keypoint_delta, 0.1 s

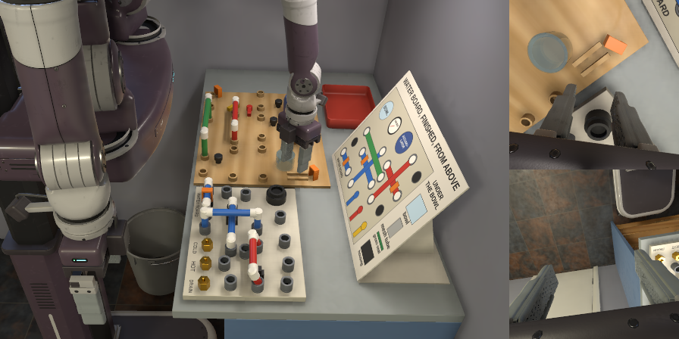R -193 581 447, 0 100 0, -2 0 100, 94. L 123 746 949, -1 100 0, 66 1 -75, 44. Base. Camera 828, 2 63 77, 100 -4 0

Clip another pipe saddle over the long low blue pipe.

R500500501501500499501501499 L540508520493500494511501507 B500500500
